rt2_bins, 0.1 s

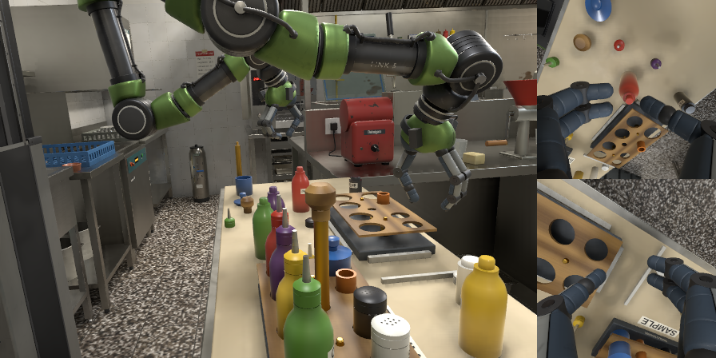R 715 -170 1035, 12 1 -99, 56 -83 6, 48, tips 0 -33 145, 12 32 146, -12 32 146. L 508 222 1107, 0 0 -100, 86 51 0, 28, tips 0 23 129, 12 -22 131, -12 -22 131. Base. Camera 366 -790 1238, 9 97 -23, 99 -11 -5

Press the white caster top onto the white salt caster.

0 129 124 127 130 131 103 158 128 128 128 128 128 128 128 128 128 128 128 128 128 128 128 199 128 128 128 128 128 128 128 128 128 128 128 128
